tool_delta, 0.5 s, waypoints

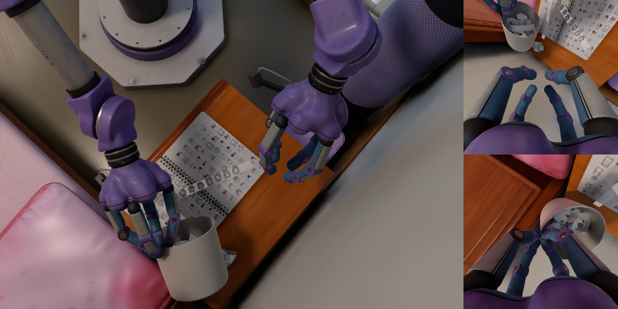R -151 877 -40, 29 40 -87, 96 -5 29, 1, tips 0 -10 179, 11 1 179, 1 11 179, -10 0 178. L 90 830 115, -31 71 -63, -50 44 74, 31, tips 0 25 179, 26 0 179, 1 -25 179, -25 0 179. Camera 1050, -1 99 16, 100 1 0

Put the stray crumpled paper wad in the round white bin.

R487517522497519504499t503530478i454492457m497456462r538503469 L500500500500500500499t500500500i500500500m500500500r501500500
